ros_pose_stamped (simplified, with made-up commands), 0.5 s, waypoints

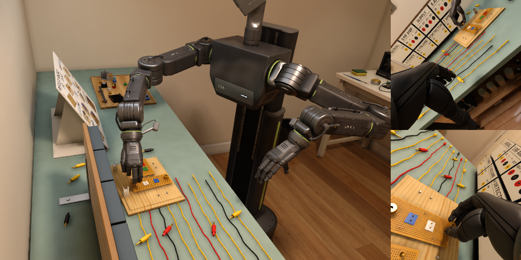R 650 57 57, 1 -1 -100, 57 82 0, 8, tips 14 28 105, 20 48 105, 5 49 106, -9 36 47, -18 35 43. L 378 362 116, 0 0 -100, -91 42 0, 81, tips 13 10 103, 18 -89 104, 3 -90 105, -11 -90 102, -24 -88 86. Base. Camera 1133 705 679, -66 -58 -48, -69 72 8
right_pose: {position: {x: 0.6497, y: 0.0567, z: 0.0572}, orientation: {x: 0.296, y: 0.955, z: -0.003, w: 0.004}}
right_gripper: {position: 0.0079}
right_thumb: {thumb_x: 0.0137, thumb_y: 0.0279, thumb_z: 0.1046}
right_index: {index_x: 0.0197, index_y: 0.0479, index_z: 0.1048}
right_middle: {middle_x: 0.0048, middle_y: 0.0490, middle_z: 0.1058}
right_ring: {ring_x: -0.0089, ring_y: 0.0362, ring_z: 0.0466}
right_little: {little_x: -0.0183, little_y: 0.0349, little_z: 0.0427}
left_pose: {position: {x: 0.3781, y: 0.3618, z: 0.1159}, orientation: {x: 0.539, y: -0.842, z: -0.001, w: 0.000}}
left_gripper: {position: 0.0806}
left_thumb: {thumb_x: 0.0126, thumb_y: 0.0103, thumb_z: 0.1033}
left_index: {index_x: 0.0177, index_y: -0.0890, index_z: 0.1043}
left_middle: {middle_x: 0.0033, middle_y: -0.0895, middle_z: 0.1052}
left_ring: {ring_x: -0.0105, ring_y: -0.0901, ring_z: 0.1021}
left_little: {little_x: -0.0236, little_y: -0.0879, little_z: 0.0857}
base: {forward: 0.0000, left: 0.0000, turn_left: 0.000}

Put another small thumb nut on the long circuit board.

right_pose: {position: {x: 0.6500, y: 0.0529, z: 0.0553}, orientation: {x: 0.296, y: 0.955, z: -0.003, w: 0.004}}
right_gripper: {position: 0.0000}
right_thumb: {thumb_x: 0.0116, thumb_y: 0.0399, thumb_z: 0.1016}
right_index: {index_x: 0.0188, index_y: 0.0437, index_z: 0.1032}
right_middle: {middle_x: 0.0047, middle_y: 0.0413, middle_z: 0.1019}
right_ring: {ring_x: -0.0091, ring_y: 0.0364, ring_z: 0.0463}
right_little: {little_x: -0.0180, little_y: 0.0349, little_z: 0.0427}
left_pose: {position: {x: 0.3782, y: 0.3619, z: 0.1158}, orientation: {x: 0.539, y: -0.842, z: 0.000, w: 0.000}}
base: {forward: 0.0001, left: 0.0002, turn_left: 0.000}
